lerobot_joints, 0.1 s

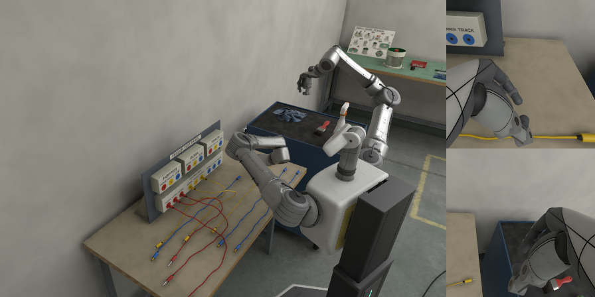R joints 104 86 -64 88 -89 89 -133, 595 -354 462, 5 16 -99, 96 -29 0, 9, tips 17 32 122, 18 69 124, 6 47 80, -10 43 72. L joints 100 15 -96 85 -130 73 -24, 642 -162 60, 34 -47 -81, -78 -62 3, 9, tips 17 -32 122, 18 -69 124, 7 -46 80, -11 -44 71. Torso joints 653. Base. Camera -469 951 1171, 67 -50 -54, -59 -80 1
{"right_j1.pos": 104.0, "right_j2.pos": 86.4, "right_j3.pos": -63.6, "right_j4.pos": 87.7, "right_j5.pos": -88.5, "right_j6.pos": 89.4, "right_j7.pos": -133.4, "right_grip.pos": 9, "right_thumb_x.pos": 16.7, "right_thumb_y.pos": 32.4, "right_thumb_z.pos": 122.0, "right_index_x.pos": 18.0, "right_index_y.pos": 69.4, "right_index_z.pos": 123.5, "right_middle_x.pos": 6.4, "right_middle_y.pos": 46.7, "right_middle_z.pos": 80.3, "right_ring_x.pos": -10.5, "right_ring_y.pos": 43.3, "right_ring_z.pos": 71.7, "left_j1.pos": 99.8, "left_j2.pos": 14.6, "left_j3.pos": -95.8, "left_j4.pos": 85.4, "left_j5.pos": -130.2, "left_j6.pos": 72.9, "left_j7.pos": -23.5, "left_grip.pos": 9, "left_thumb_x.pos": 16.7, "left_thumb_y.pos": -32.4, "left_thumb_z.pos": 122.0, "left_index_x.pos": 18.0, "left_index_y.pos": -68.9, "left_index_z.pos": 123.8, "left_middle_x.pos": 7.1, "left_middle_y.pos": -46.5, "left_middle_z.pos": 79.9, "left_ring_x.pos": -10.7, "left_ring_y.pos": -43.7, "left_ring_z.pos": 70.8, "t1.pos": 652.5, "forward.pos": 0.0, "left.pos": 0.0, "turn_left.pos": 0.0}

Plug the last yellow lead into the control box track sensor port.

{"right_j1.pos": 104.0, "right_j2.pos": 86.4, "right_j3.pos": -63.6, "right_j4.pos": 87.7, "right_j5.pos": -88.5, "right_j6.pos": 89.4, "right_j7.pos": -133.4, "right_grip.pos": 9, "right_thumb_x.pos": 16.6, "right_thumb_y.pos": 32.6, "right_thumb_z.pos": 122.0, "right_index_x.pos": 17.9, "right_index_y.pos": 68.9, "right_index_z.pos": 123.4, "right_middle_x.pos": 6.2, "right_middle_y.pos": 47.2, "right_middle_z.pos": 80.1, "right_ring_x.pos": -10.5, "right_ring_y.pos": 43.3, "right_ring_z.pos": 71.8, "left_j1.pos": 99.2, "left_j2.pos": 10.3, "left_j3.pos": -95.4, "left_j4.pos": 78.8, "left_j5.pos": -132.2, "left_j6.pos": 65.7, "left_j7.pos": -30.5, "left_grip.pos": 8, "left_thumb_x.pos": 16.8, "left_thumb_y.pos": -32.8, "left_thumb_z.pos": 122.0, "left_index_x.pos": 17.9, "left_index_y.pos": -68.4, "left_index_z.pos": 122.8, "left_middle_x.pos": 7.1, "left_middle_y.pos": -46.6, "left_middle_z.pos": 79.8, "left_ring_x.pos": -11.0, "left_ring_y.pos": -43.6, "left_ring_z.pos": 70.8, "t1.pos": 652.5, "forward.pos": 0.0, "left.pos": 0.0, "turn_left.pos": 0.0}
